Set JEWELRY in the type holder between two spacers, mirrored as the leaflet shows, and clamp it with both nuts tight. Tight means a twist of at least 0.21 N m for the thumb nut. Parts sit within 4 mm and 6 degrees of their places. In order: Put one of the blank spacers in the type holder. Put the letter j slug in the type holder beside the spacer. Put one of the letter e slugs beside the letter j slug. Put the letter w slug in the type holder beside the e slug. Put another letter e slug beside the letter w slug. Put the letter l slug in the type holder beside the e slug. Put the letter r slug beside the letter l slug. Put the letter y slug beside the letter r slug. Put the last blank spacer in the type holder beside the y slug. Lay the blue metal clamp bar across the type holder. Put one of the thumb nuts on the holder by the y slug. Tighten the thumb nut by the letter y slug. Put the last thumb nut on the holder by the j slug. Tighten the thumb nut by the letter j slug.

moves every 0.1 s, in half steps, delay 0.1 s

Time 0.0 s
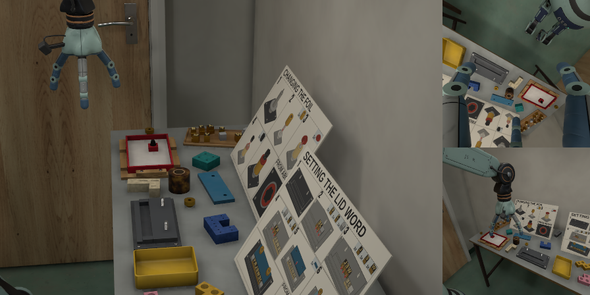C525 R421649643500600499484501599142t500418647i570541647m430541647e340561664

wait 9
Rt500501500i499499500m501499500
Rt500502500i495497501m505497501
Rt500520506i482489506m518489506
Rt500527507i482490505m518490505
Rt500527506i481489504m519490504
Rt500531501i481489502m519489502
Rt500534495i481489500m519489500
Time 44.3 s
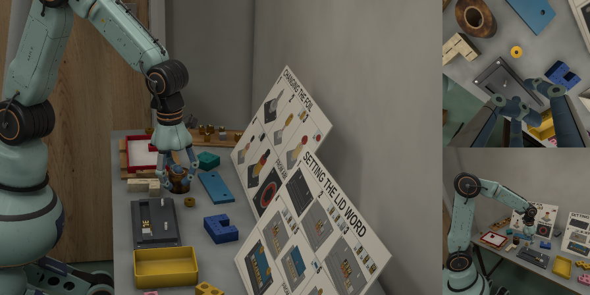C525 R475703643505600497557494418034t500529602i520511647m480511647e406599683

R554494616500452500500
R546496621500456500500
R537496625500458500500
R527500626500460500500
R518500628500462500500
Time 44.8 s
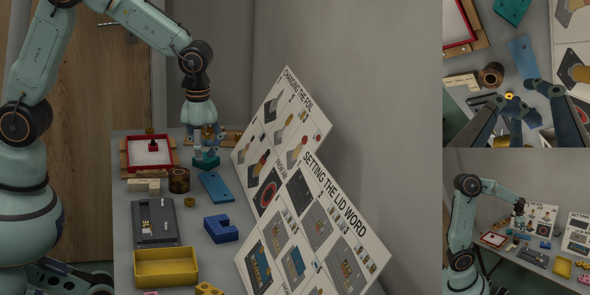C525 R488701676505600497586494449034t500529602i520511647m480511647e408600689

R508500629502466500500
R504502630502470502500
R506504629500468502500
R514506628502466502500
R527508624502464502500
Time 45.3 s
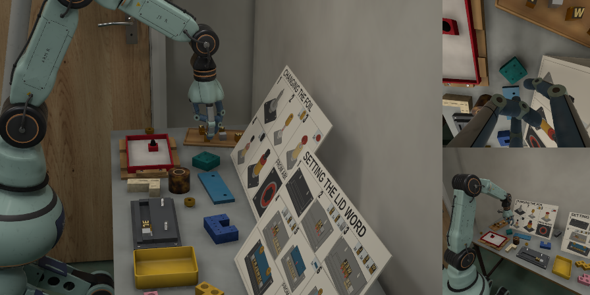C525 R491701711505600497598494480034t500529602i520511647m480511647e412602696

R544510618502460502500
R565514603503458505500
R578520583503458507500
R570530558503466505500
R551536536504476503500
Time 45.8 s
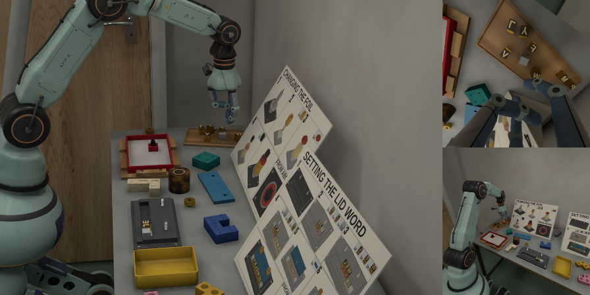C525 R508706740501600499598500519034t500528602i520511647m480511647e431616708

R529536521504486501500
R513532510502494500500
R506524503
R502516500
R500510498
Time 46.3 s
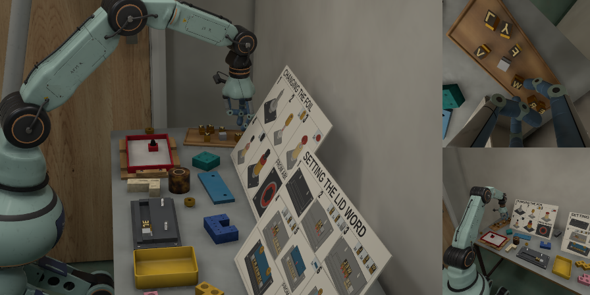C525 R512713743500600500597500526034t500529602i520511647m480511647e437622711

hold
hold
hold
R495508495
R491518491
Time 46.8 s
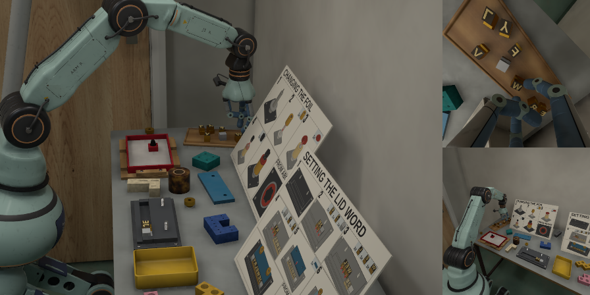C525 R512714743500600500597500526034t500529602i520511647m480511647e437622711

R495520493500498500500
R498518498
R500514500
R500510500
hold
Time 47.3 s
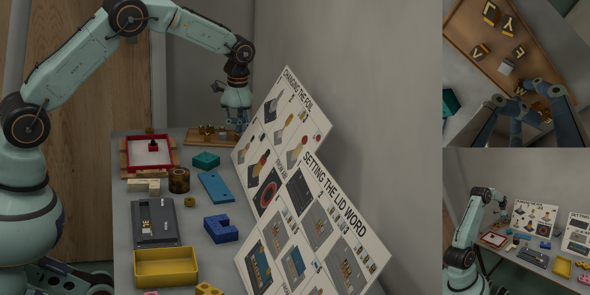C525 R511719742500600500596500527034t500528602i520511647m480511647e437623711

hold
hold
Ri493496500m507496500
hold
hold
Ri496498499
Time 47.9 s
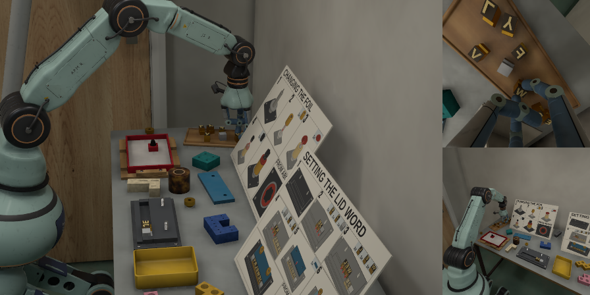C525 R511719742500600500596500527027t500529602i516509648m484509647e437623711

Ri493497498m506498499
Ri491497496m508498498
Ri489496495m510498497
Ri487496494m511499496
Ri486497493m512500495
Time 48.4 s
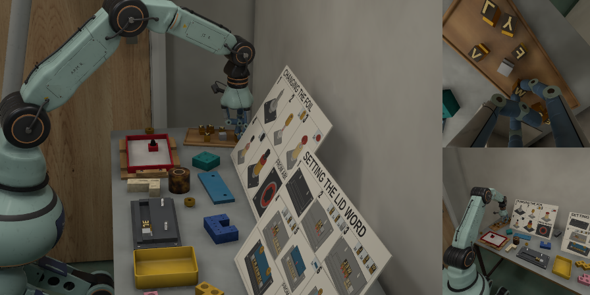C525 R511719742500600500596500526026t500529602i516508648m485507648e437623711

Ri485497492m513502494
hold
hold
R500478500
R498452498500502498500
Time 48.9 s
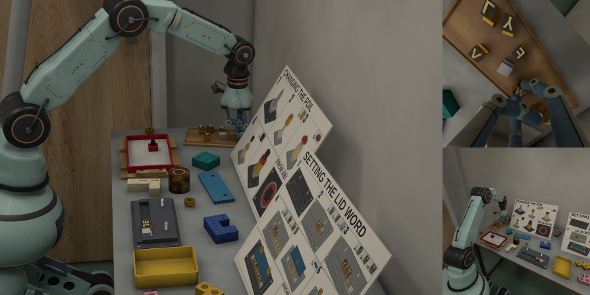C525 R511719742500600500596500526025t500529602i516508647m487507646e437622710

R486428484501508496500
R469418463501516494500
R448436431504528488500
R430466408504540485500
R421482396507544483500
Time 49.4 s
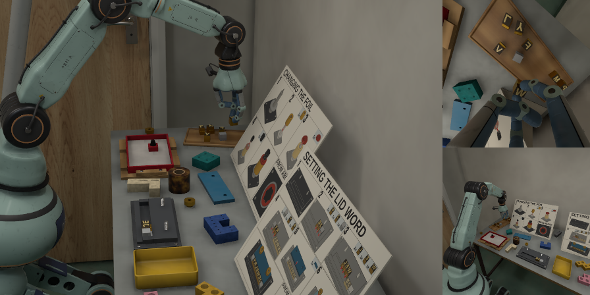C525 R502702731508600502599492510025t500528602i515508646m486509646e418606700

R426486393508544485500
R433488388508542487500
R441490385508540489500
R450490383507538491500
R455492377509536493500
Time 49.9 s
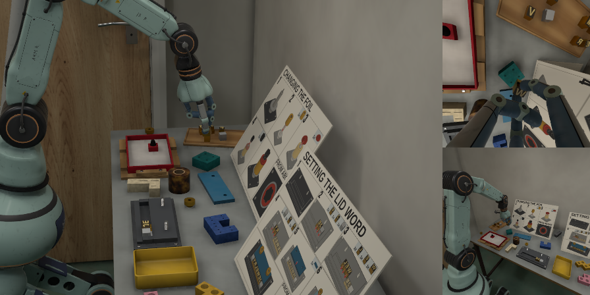C525 R484698700523597504593480469025t500529602i515507646m486509646e392595690

R461496376509536495500
R465498375509536497500
R463500375509538497500
R461504376511540496500
R457508378513542496500
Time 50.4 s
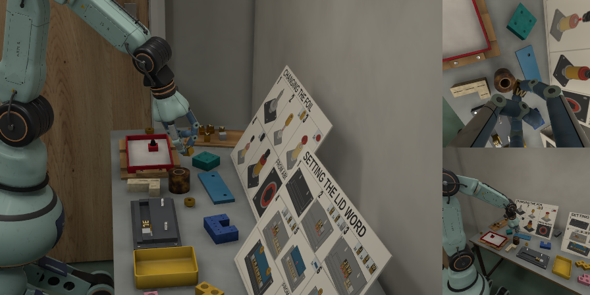C525 R472698666530595505575480437025t500529602i515507646m486509646e385594693

R453512377515544496500
R452514383515546496500
R451516387515546496500
R455516400515542496500
R461516413513536496500
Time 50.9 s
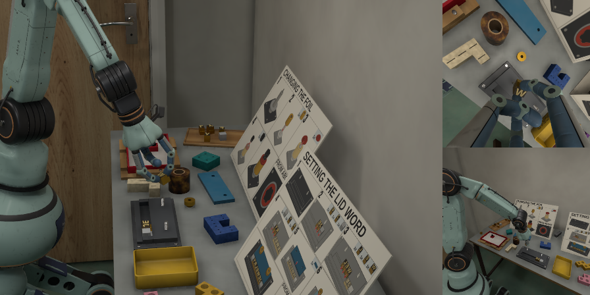C525 R459701635536593506541490409025t500529602i515507646m486509646e393595688

R470524432511526498500
R479532452508518499500
R488536472504512501500
R496534489
R500526498
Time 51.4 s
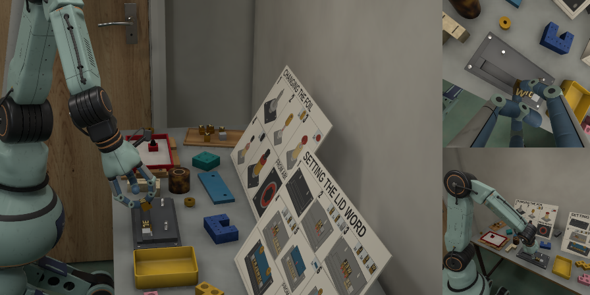C525 R452709621539592506522497403025t500529602i515507646m486509646e399597678

R500518500
R500512500
R500508500
R500504500
hold
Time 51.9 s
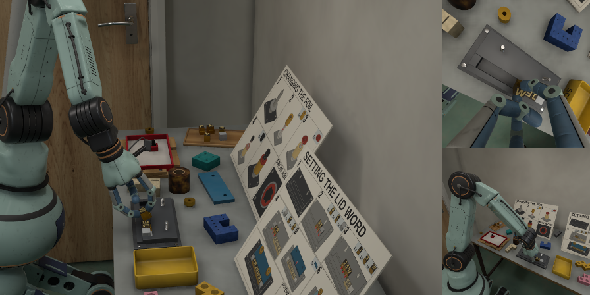C525 R452713621539592506522497403025t500529602i515507646m486509646e401598676

hold
R502500500500510502500
R502500498501518504500
R502500500501522504500
R502502500499520504500
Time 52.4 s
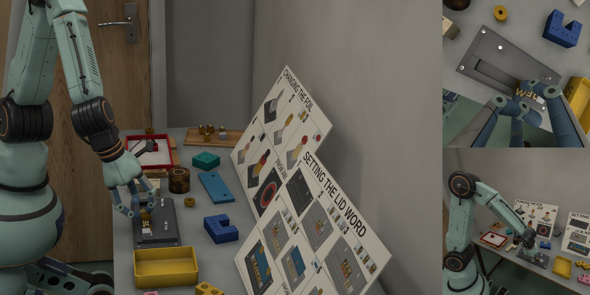C525 R453713620538593503513498401025t500529602i515507646m486509646e400597677

R502506500499512504500
R500510500
R500510500
R500508500
R498504500
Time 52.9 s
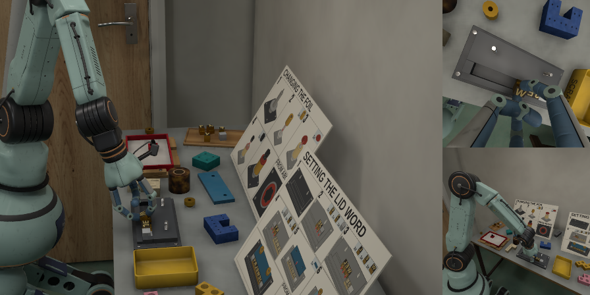C525 R453715620536593500506498400025t500528602i515507646m486509646e401598677

R496502499
R498502500499500504500i498501501m501497500
R502500500498500510500i497502501m502495500
R508500503497500520500i495502501m503494499
R510500502497500530500i493501500m506494498
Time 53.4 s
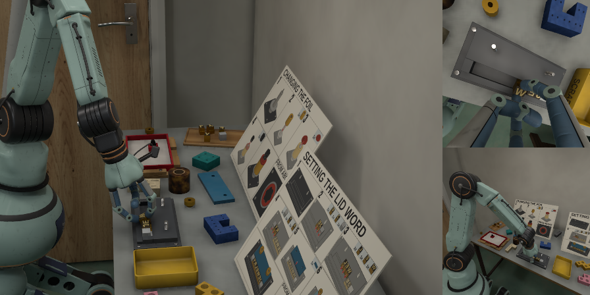C525 R453716620528596499506497400026t500529602i515508648m484507648e402598677

R512502500497500534500i491501498m508496497
R512504498495500534500i490500496m510498496
R509504497495500519500
R503502496497500508500i499499497m503503498
Ri500500497m505506497
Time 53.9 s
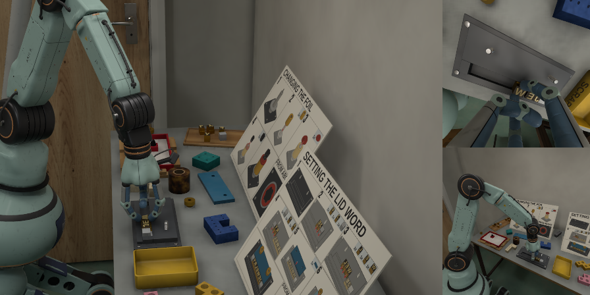C525 R455717620506600495507495400025t500529602i514508648m484505647e407600675

Ri500500497m507508497
Ri496499496m508507497
Ri493497497m509504498
Ri500501497m500506498
Ri503503498m496507498
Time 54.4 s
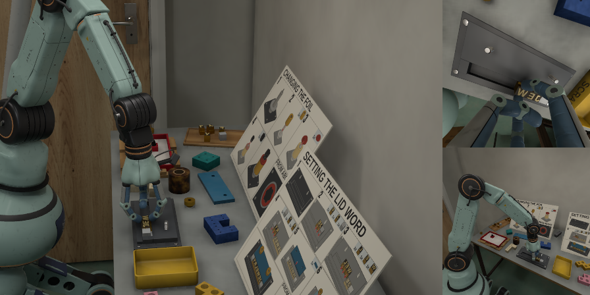C525 R454717620506600495507495400028t500529602i516509646m486512646e407600675

Ri506504499m494506498
Ri507505501m490503499
Ri502501502m495498501
Ri499499502m499495502
Rm502495502
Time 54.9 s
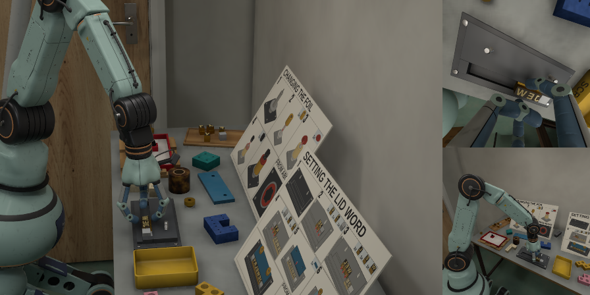C525 R455717620506600495507495400039t500529602i522513646m478517645e407600675

Rm503496501
Ri499499500
hold
hold
R500476500
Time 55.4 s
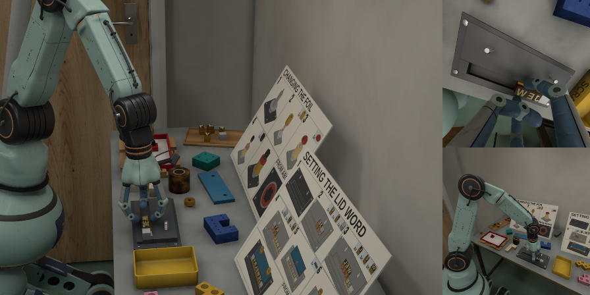C525 R454716620506600495507495400034t500529602i520511646m481512646e407600675

R501452508
R500442540500492500500
R498446579500484500500
R495460607500478502500
R495476623500476502500
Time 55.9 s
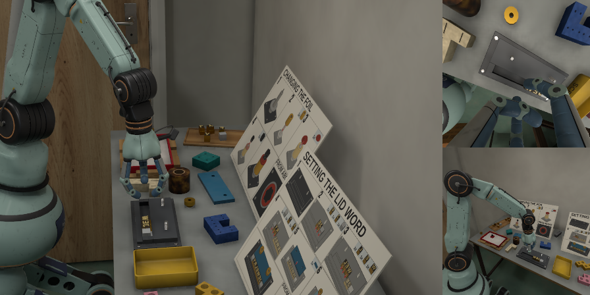C525 R454703635506600495517494402034t500529602i520511646m481512646e395595687

R496484625500474502500
R498486627500472502500
R506488630502472502500
R512490627502470502500
R522492627502466502500
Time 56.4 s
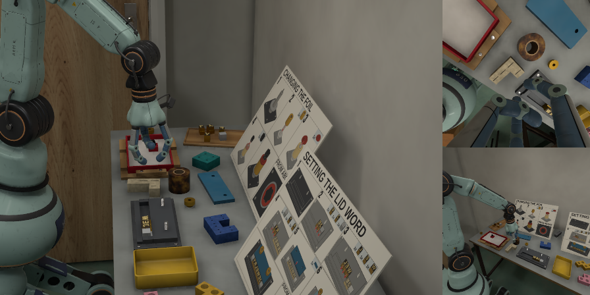C525 R455700670506600494542492410034t500528602i520511646m481512646e379593693

R531496624502466502500
R541500624502466502500
R547502623502464502500
R554504618502462502500
R560506617500460500500
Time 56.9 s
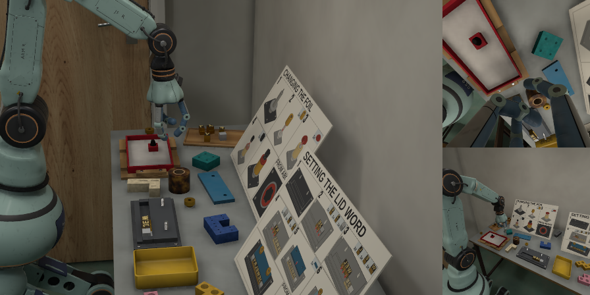C525 R468699706505600494573492432034t500528602i520511646m481512646e389594690

R569508612500460500500
R578510608502460502500
R586512597502458502500
R593512590502456502500
R603512577504458503500
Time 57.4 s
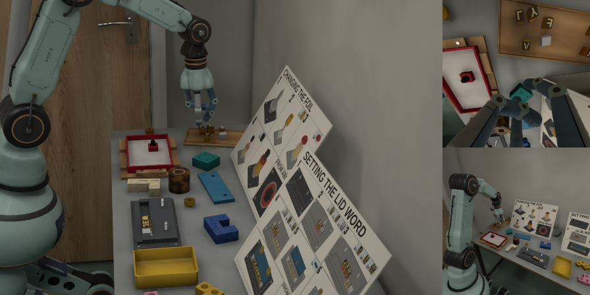C525 R489701730505600495592494461034t500529602i520511646m481512646e414603701

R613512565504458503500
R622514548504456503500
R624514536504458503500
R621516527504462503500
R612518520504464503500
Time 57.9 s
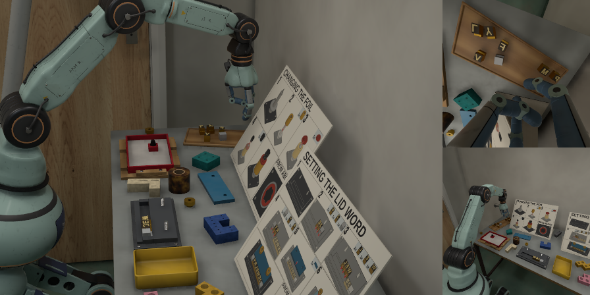C525 R521704743501600499600499499034t500529602i520511646m481512646e440627712

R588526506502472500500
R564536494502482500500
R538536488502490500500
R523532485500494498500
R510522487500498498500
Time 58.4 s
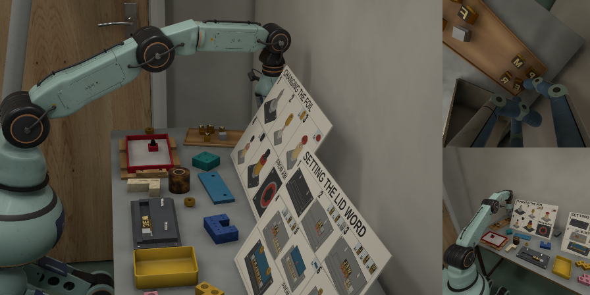C525 R536712742500600500599500515034t500528602i520511646m481512646e454648714

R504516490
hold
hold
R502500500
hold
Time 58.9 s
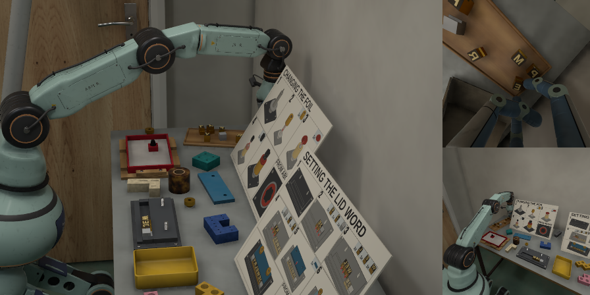C525 R536714740500600500599500515034t500529602i520511646m481512646e454648713

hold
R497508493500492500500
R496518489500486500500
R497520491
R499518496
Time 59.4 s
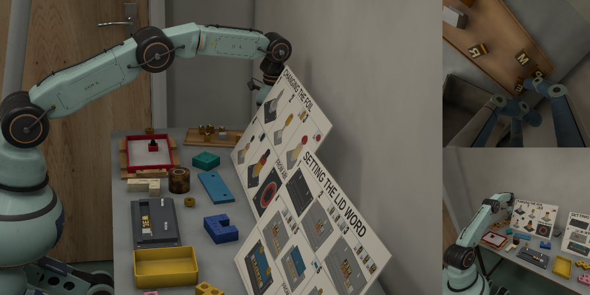C525 R536717739500600500598500521034t500529602i520511646m481512646e454647712

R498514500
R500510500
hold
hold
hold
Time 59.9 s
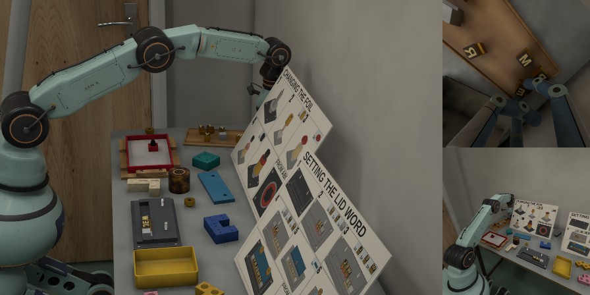C525 R536719739500600500598500521034t500529602i520511646m481512646e454647712

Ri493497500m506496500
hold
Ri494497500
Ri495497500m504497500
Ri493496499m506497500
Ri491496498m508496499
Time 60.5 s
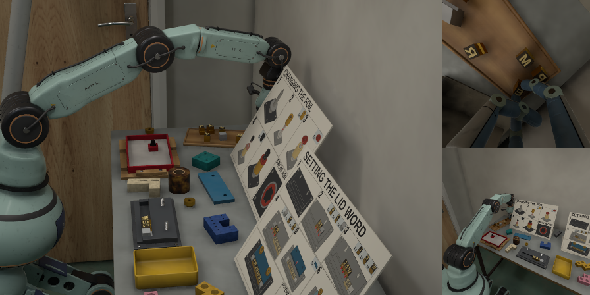C525 R536719739500600500598500521026t500528602i516508648m484507647e454647712

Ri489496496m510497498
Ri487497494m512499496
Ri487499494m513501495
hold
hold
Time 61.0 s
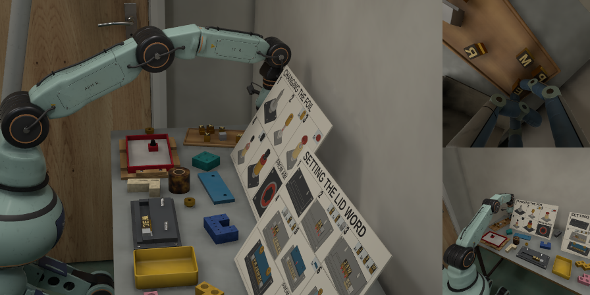C525 R536719739500600500598500521025t500529602i516508648m486505647e454647712

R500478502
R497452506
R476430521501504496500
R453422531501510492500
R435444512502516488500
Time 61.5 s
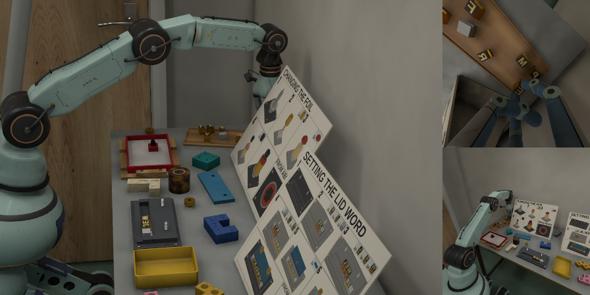C525 R531706743503600501598497517025t500529602i516509648m487505647e447636713

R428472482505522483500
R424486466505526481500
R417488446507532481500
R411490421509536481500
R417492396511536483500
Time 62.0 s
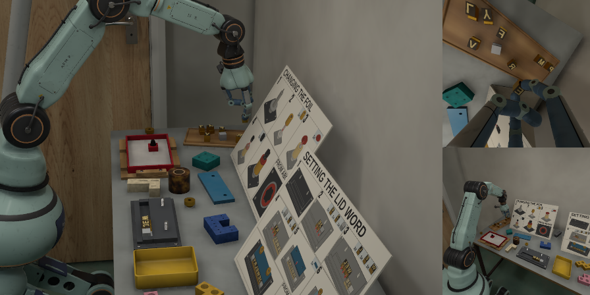C525 R510700731522597503597478490025t500528602i516509648m487505647e420607701

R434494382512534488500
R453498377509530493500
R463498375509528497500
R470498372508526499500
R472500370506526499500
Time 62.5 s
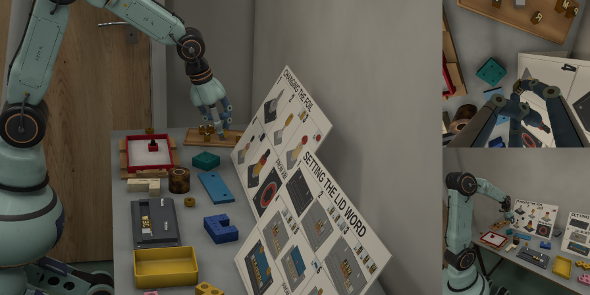C525 R496699698531595506588473460025t500529602i516509648m487505647e401597691

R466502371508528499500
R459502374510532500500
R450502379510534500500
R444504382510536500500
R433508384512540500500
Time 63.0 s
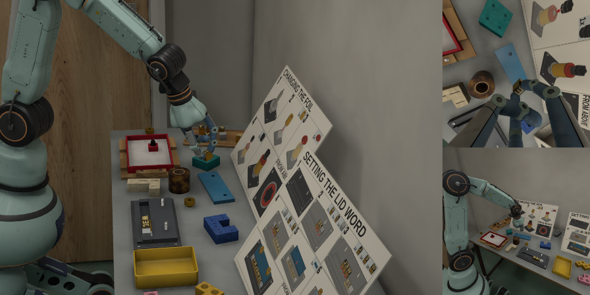C525 R482700660535593506568478430025t500529602i516509648m487505647e394595689

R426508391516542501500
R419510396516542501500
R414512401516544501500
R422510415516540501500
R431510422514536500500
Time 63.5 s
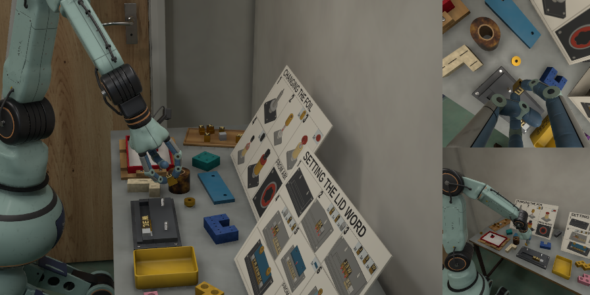C525 R460702634539592506535491407025t500529602i516509648m487505647e393595688

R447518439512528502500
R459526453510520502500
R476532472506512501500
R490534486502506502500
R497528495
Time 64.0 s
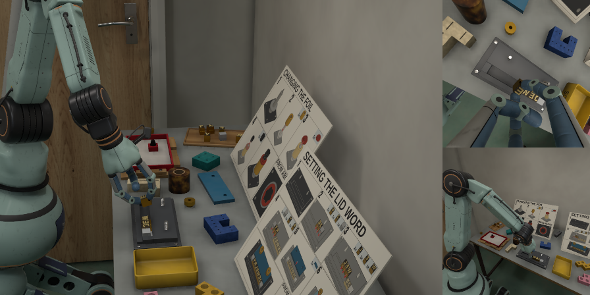C525 R452709625540592507522498402025t500528602i516509648m487505647e397596681

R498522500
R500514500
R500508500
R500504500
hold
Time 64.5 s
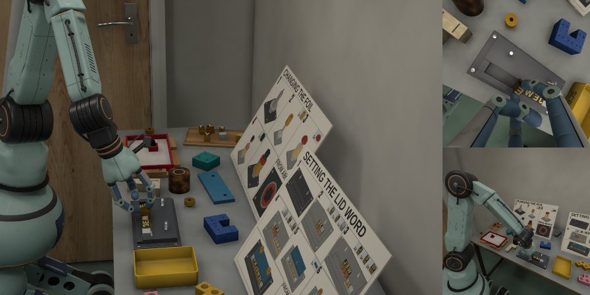C525 R452713625539592506522497402025t500529602i516509648m487505647e399597679

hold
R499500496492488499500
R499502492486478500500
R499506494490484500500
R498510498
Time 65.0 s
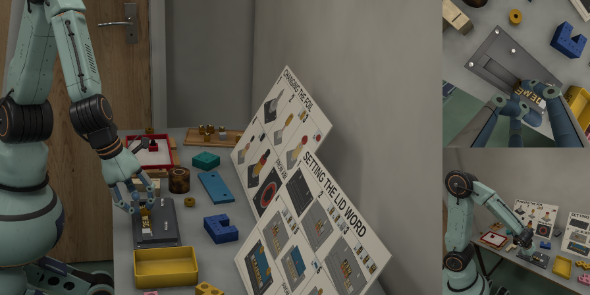C525 R452714624539592504532491406025t500529602i516509648m487505647e399597679

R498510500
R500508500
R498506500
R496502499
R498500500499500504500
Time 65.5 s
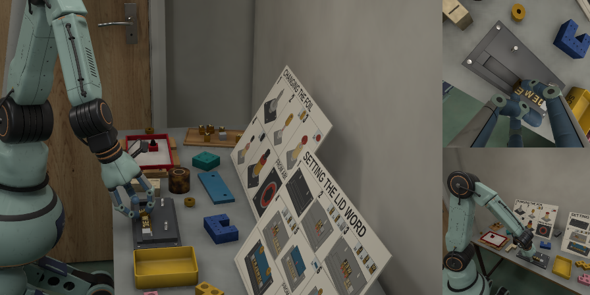C525 R451715624539592504532491406025t500528602i516509648m487505647e400597677

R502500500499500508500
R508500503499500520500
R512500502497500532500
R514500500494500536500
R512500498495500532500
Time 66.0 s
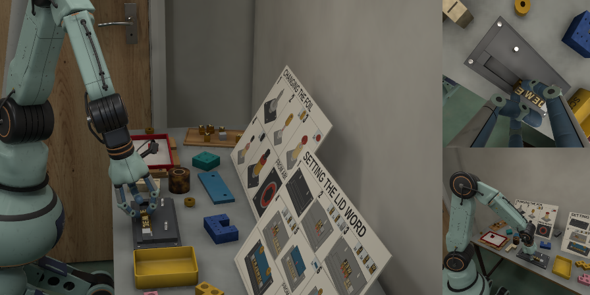C525 R452716624518598502534496406025t500529602i516510648m487506647e403598677

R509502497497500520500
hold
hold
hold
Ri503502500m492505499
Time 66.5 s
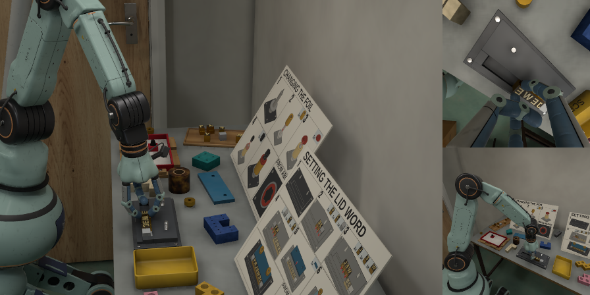C525 R453716623509600500534497406025t500529602i515510648m487505647e405599676

Ri504502500m493504499
Ri506503500m492504499
Ri503501500m494503500
R500502500i501500499m499502500
hold
